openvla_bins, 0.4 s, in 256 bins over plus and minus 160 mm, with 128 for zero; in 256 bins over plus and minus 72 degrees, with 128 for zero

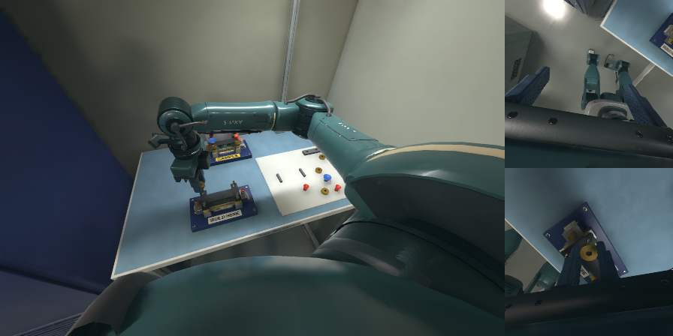R -151 46 479, 0 70 72, 5 -71 70, 24. L -332 85 115, 0 70 71, 82 -40 40, 110. Base. Head -34 46. Camera 478, 0 -70 -71

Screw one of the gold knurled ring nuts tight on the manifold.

128 133 133 128 128 128 0 128 128 128 128 128 128 255 128 128 128 128 128
